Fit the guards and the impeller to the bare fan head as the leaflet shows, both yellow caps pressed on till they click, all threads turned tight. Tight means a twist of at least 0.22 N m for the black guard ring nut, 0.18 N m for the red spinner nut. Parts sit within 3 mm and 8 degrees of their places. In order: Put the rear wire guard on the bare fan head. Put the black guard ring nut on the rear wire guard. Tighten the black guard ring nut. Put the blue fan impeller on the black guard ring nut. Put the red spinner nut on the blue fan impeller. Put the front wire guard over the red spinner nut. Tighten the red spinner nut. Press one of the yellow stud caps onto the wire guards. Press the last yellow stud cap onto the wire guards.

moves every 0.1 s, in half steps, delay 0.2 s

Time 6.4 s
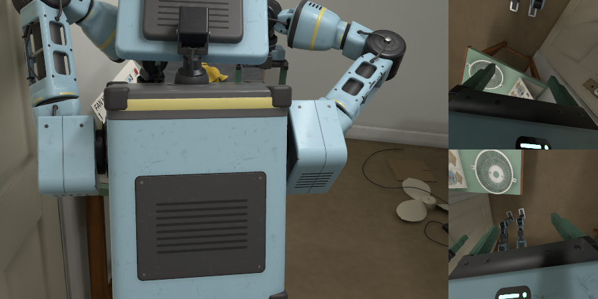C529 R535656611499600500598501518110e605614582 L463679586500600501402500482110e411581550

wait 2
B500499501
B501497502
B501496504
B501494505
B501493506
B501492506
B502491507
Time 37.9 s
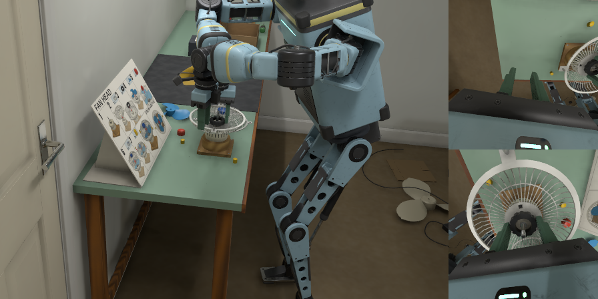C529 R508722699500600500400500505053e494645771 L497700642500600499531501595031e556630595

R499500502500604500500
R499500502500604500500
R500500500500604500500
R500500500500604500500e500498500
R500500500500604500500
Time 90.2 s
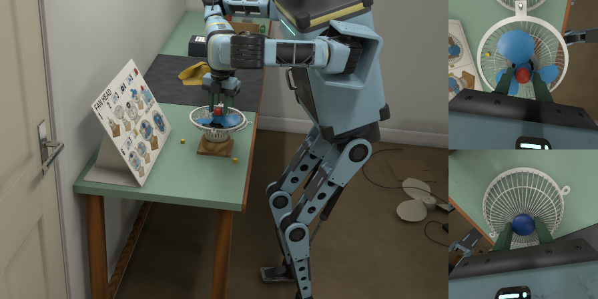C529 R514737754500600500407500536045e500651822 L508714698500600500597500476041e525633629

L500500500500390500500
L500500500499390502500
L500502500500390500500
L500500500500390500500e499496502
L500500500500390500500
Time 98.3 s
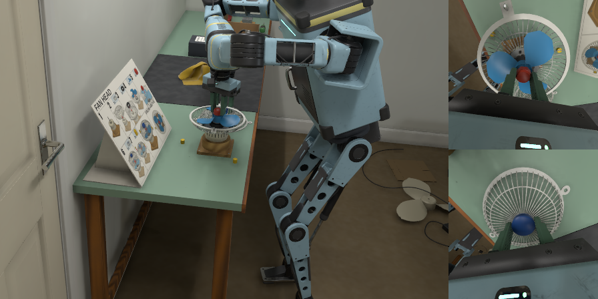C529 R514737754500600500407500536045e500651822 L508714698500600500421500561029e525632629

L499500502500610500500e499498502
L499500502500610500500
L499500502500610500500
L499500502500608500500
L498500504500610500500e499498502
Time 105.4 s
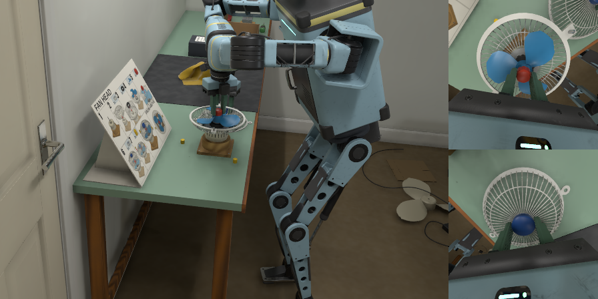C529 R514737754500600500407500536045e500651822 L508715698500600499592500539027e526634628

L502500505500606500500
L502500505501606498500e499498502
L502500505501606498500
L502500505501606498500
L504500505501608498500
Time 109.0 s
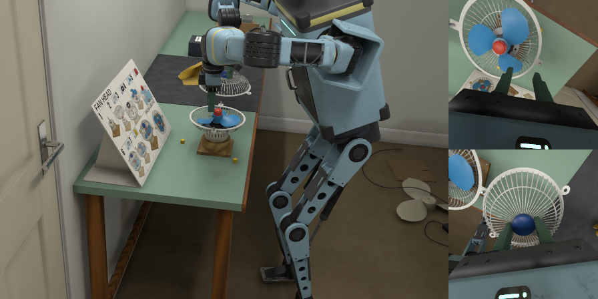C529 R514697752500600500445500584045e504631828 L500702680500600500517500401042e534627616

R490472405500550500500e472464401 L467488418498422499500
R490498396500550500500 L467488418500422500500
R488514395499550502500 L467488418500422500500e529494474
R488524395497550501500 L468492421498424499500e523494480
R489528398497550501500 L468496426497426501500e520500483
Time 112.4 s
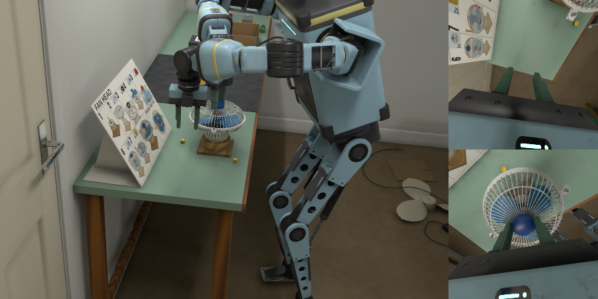C529 R508707699501600500544500590045e495631772 L485701640500600500600500498042e548627601

hold
R500500500500500500512 L511506505505500498487
L528516512513502497500
L550532521521504497500
R500498500 L572544530529504497500
R500488500 L585552536535504498500
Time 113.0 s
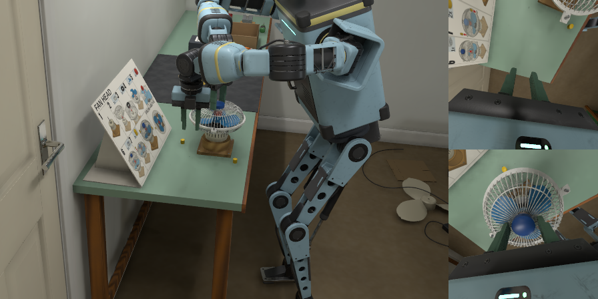C529 R508707699501600500544500590057e495631772 L489703642501600506600499497029e550628600

R494476504499504497472 L587552540538504497500e560542461
R464476518492510494500 L587552540538506497500e563540465
R431484534486518488500 L585554541539506498500e559546472
R412500545485522486500 L578556544538504497500e555546476
R408512545486522484500 L566554542533504497500e536540487
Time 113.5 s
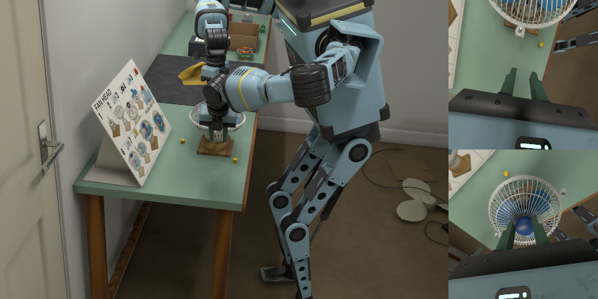C529 R503702702504600496549502587029e495629776 L511717652505593538600499492029e565639589

R408524545484522483500 L544544533523502498500
R409532541484522483500 L518530522512502499500
R417550534487522482500 L505516512504500500500
R433570522487520482500
R464584500487520482500 L500500500500500500500
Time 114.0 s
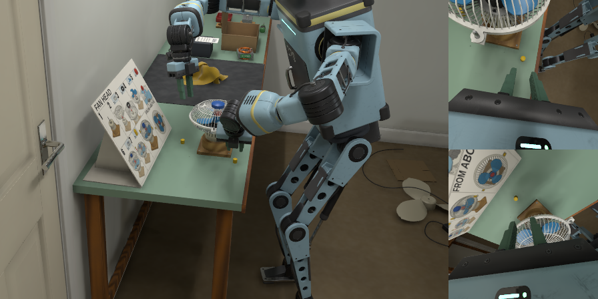C529 R478707713517596479566505575029e493639795 L524728661507582556599499489029e573648586

R493588483488518483500
R507570481495512488500
R510544485496506494500
R507518490
hold
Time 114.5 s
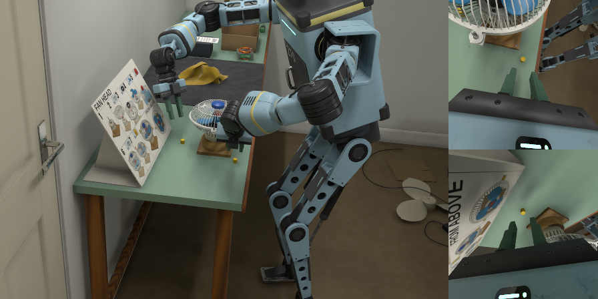C529 R472727712527591467577500564029e494657794 L524729661507582557599499489029e573649586

R500500500
hold
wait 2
R505512496 L500508504
R508528488 L503520513
R514548480500502500500 L503538524
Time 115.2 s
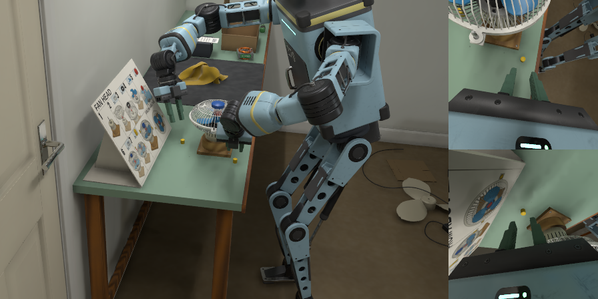C529 R472729711527590466577501563029e494659794 L524729661507582557599499489029e572649586

R516560477e505526473 L502552535500498500500
R516556481 L503554538
R510540485 L503548533
R508528488 L503536526
R507524490 L503528520
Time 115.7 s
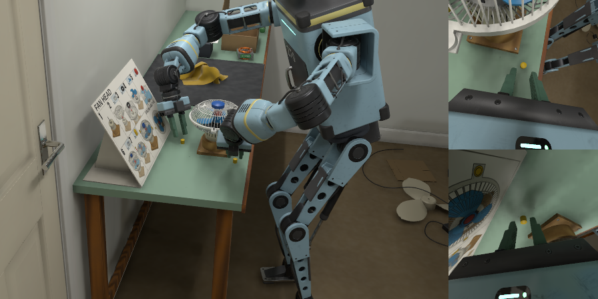C529 R476742706527590466578500563029e496665788 L524740669507582557599499490029e566654589

L502522514
R503504499 L502518510
L501508507
R500500500 L501502503e495496502
Le497494501
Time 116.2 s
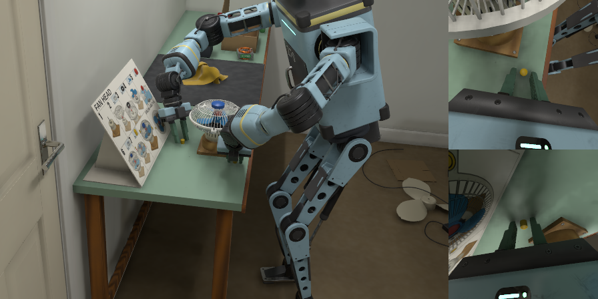C529 R477746705527590466578501563029e497668786 L525747673506582556599499490029e561658593

R500500500499500502471 L500500500
hold
hold
hold
L500500500500500500471
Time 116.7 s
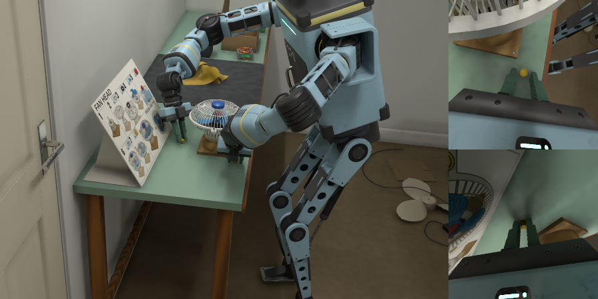C529 R477746705526590466578502563014e497667786 L525747674506582556599499490029e560658593

hold
hold
hold
hold
hold
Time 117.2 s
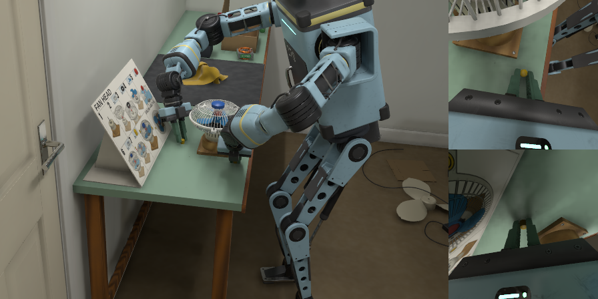C529 R477746705526590466578501563014e497667786 L525747674506582556599499490014e560658593

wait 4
L498486490
L497470480
L492444467
L485424459500498500500
L476408463
L467402477500500500500e517456488
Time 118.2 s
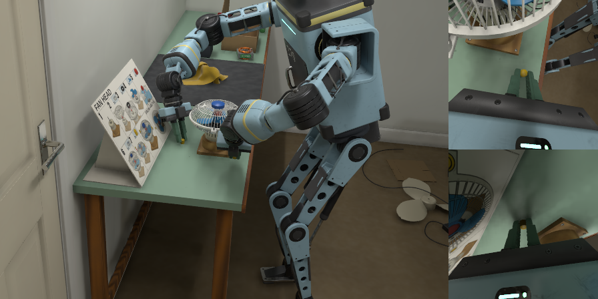C529 R477746705526590466578501563014e497667786 L524738668506582556600500490014e564654590

L454404497e490458502
L444412517e470464511
L437424531
L440442534
L460480525
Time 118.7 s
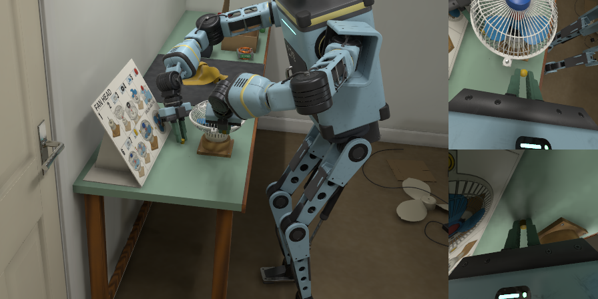C529 R477746705526590466578501563014e497667786 L512713666505582557600500491014e566644588

L484514510
L497520501
hold
hold
hold
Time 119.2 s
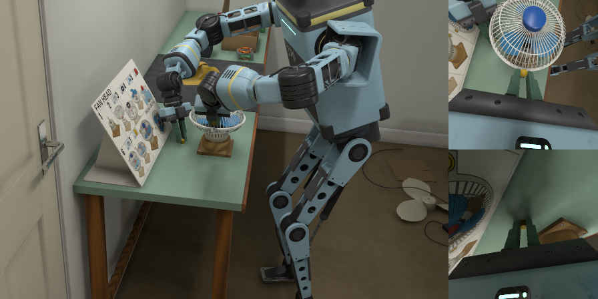C529 R477746705526590466578501563014e497667786 L505711671505582557600500491014e558642593

hold
L500506500
L499512502
L499514502
L500512500
L500510500
L500508500
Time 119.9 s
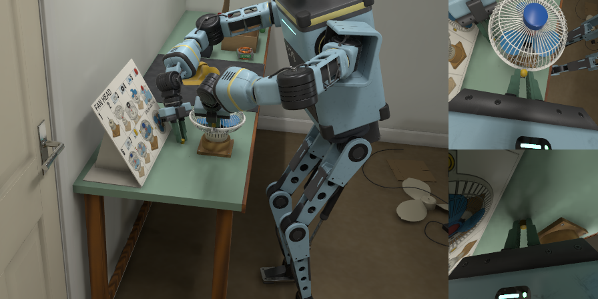C529 R477746705526590466578501563014e497667786 L505712671506582557600500491014e558643593

hold
hold
hold
L500504500
L500510500
L500512500
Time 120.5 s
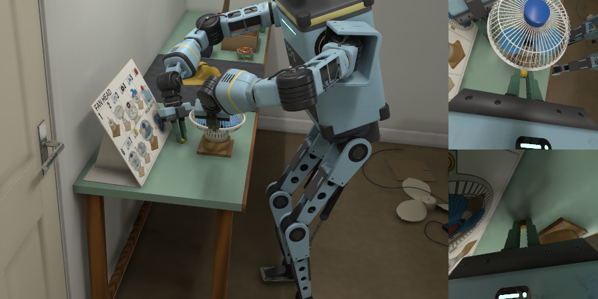C529 R477746705526590466578501563014e497667786 L505714671505582557600500491014e558644593

L500512500
L500514500
L500516500
hold
hold
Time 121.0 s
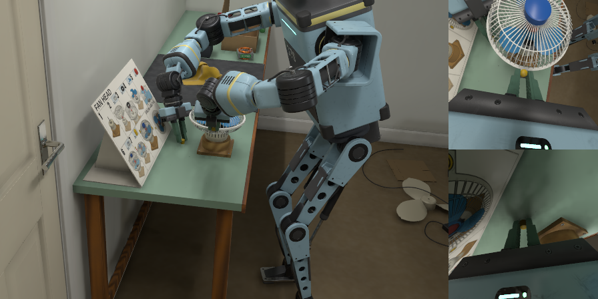C529 R477746705526590466578501563014e497667786 L505716671505582557600500491014e557645593

L500510500
L500504500
L500500500
L500498500
L500496500
hold
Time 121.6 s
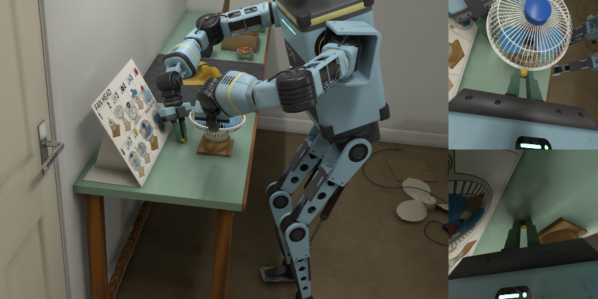C529 R477746705526590466578501563014e497667786 L505716671505582557600500491014e557645593

L500496500501500498500
hold
hold
L500500500500500500500
hold
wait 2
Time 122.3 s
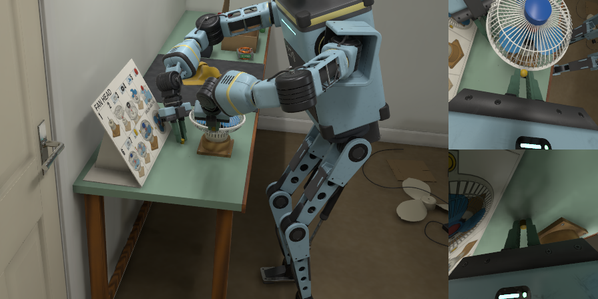C529 R477746705526590466578501563014e497667786 L505716671506582557600500491014e557645593

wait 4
R500498500 L500500500500500500511
R495488504
R492474512503504499500
R493450523503516499500
R495430536504526502500 L500498500
R506422550504530502500 L501490494
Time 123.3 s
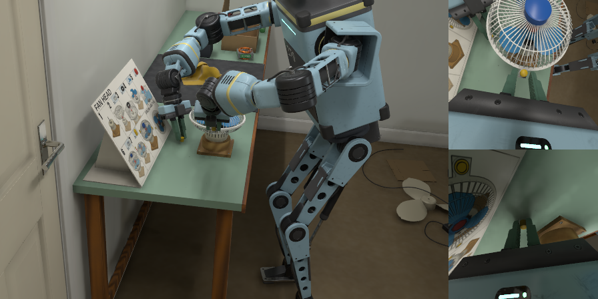C529 R476743706525591466579501562014e496666787 L505715671506582557600500491025e557645593

R524424559502532501500 L501478485498500499535
R540432563502534501500 L501468467487498500500
R551436559502534501500 L504460448474500503500
R561440551501534498500e521442573 L509458433464500504500
R570440538498536499500 L513462421460500504500
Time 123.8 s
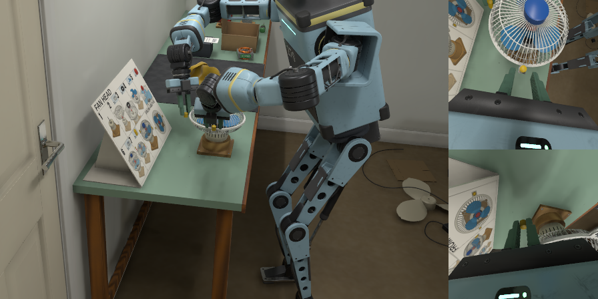C529 R481724719514592463593501537014e496650809 L505711667505584554600499491040e559642592

R580444518498536499500 L517464414458500503500
R584450502498534499500 L519466413458500503500e529462492
R581466490498532499500 L518474417460500504500e525466495
R574484486496528498500 L516484425465502502500
R546506490496518498500 L510498449475502501500
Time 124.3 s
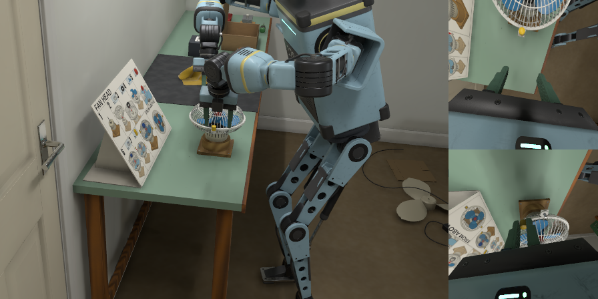C529 R501709728501591459600501505014e501637824 L509701647502598521600500492060e567632589

R517520497498508499500 L506508471484500501500
R502518501 L501508489491500500500
R500508500 L501504498496500500500
hold
R500500500
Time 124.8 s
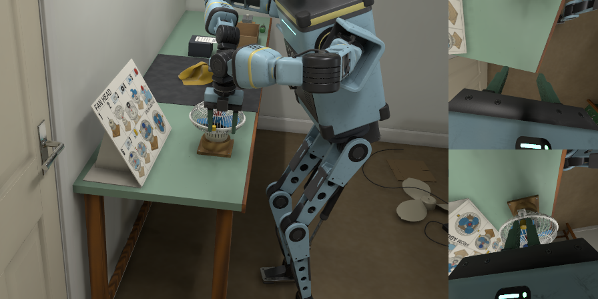C529 R511709726496591458600501491014e500639822 L511700635500600501600500491060e570629588

hold
hold
R499506502500502500500
R499510502
R500512500
R500510500
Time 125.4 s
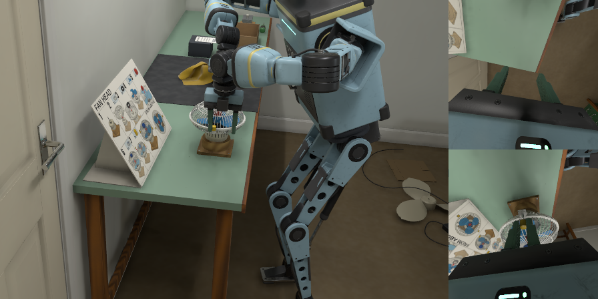C529 R511710726495591458600501491014e500639822 L511700635500600500600500491060e570629588

R500510500
R500508500
hold
hold
hold
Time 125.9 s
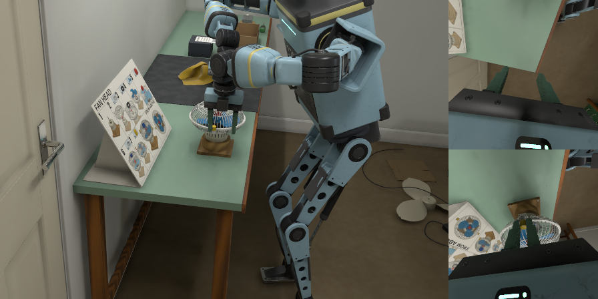C529 R511713726495591458600501490014e500641822 L511700635500600500600500491060e570629588

R500506500e499498497
R500512500e499500497
R500514500
R500512500
R500512500
R499514502501502498500
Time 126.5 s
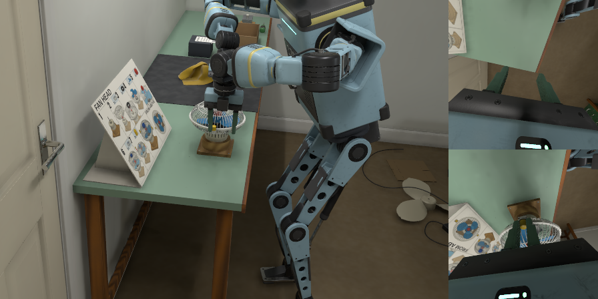C529 R511715726495590458600501490014e500642821 L511700635500600500600500491060e570629588

hold
hold
R500506500 L498500499
R500502500
R500498500
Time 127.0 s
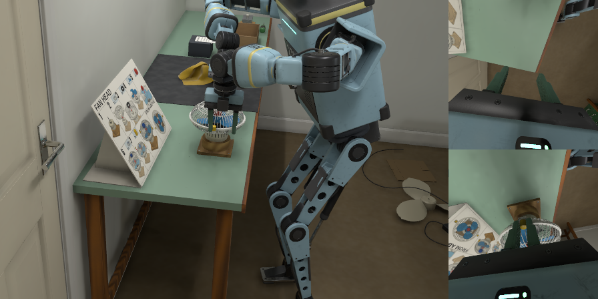C529 R511715726495590457599500490014e500642822 L512700635500600500600500491060e570629588

R498494499
hold
hold
hold
R500500500500500500500
hold
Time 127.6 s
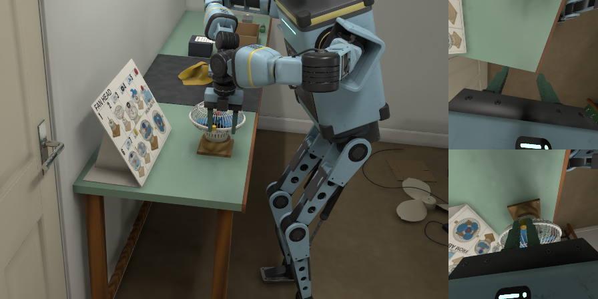C529 R511715726496591458599500490014e500642821 L511700635500600500600500491060e570629588

hold
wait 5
R500500500500500500511
hold
hold
hold
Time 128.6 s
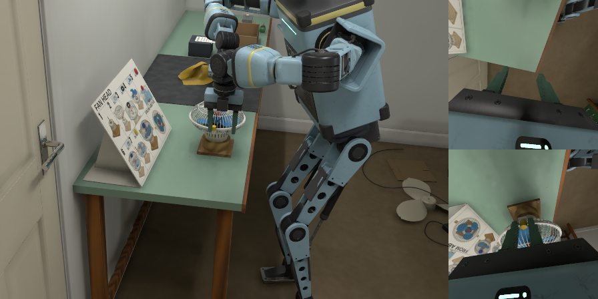C529 R511715726496591458599500490025e500642821 L511700635500600500600500491060e570629588

hold
R501492503
R500478509500500500535
R495460527507500499500
R488448550521500497500
R475446568530500498500
R465450578536500496500e520440519
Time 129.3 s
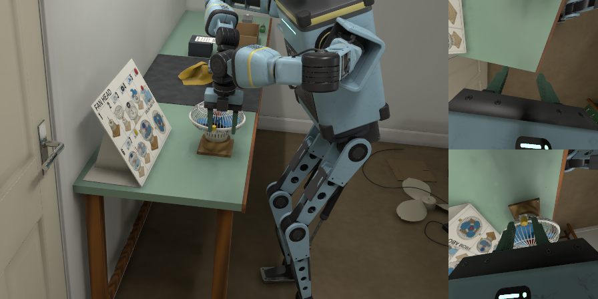C529 R511710729496591460599500490042e501639824 L511700635500600500600500491060e570629588

R461458586538500495500e520448519
R461468586536498496500e519462516
R467484569529500497500
R478504543521500497500
R489512521
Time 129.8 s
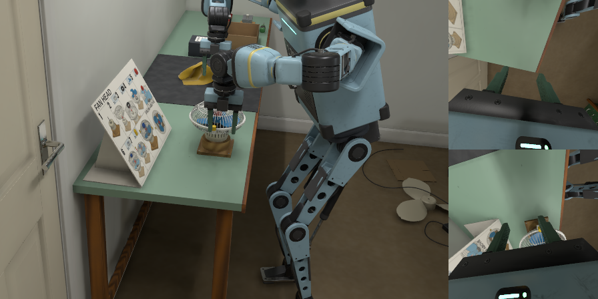C529 R502698749499599489600500490060e506625830 L511700635500600500600500491060e570629588

R496506507504500500500
hold
hold
hold
hold
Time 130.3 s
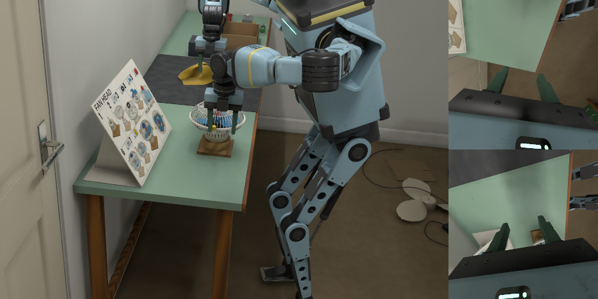C529 R499699755500600499600500490060e506624830 L511700635500600500600500491060e570629588

hold
hold
hold
hold
hold
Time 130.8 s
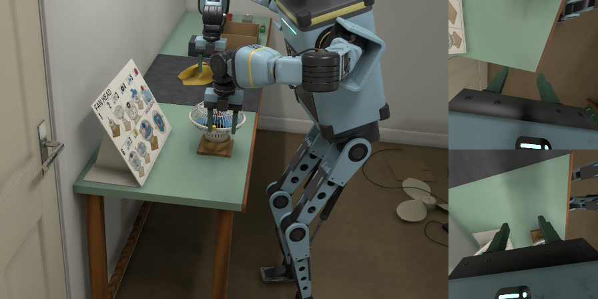C529 R499699755500600499599500490060e506624830 L511700635500600500600500491060e570629588

hold
hold
hold
hold
hold
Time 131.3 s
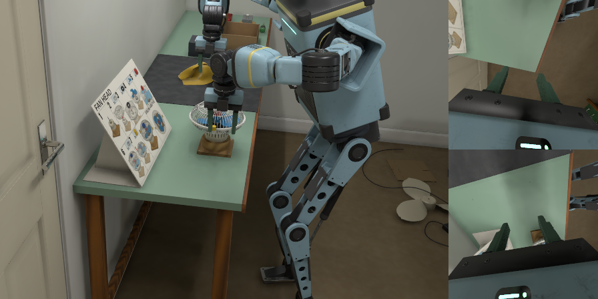C529 R499699755500600499599500490060e506624830 L511700635500600500600500491060e570629588

done
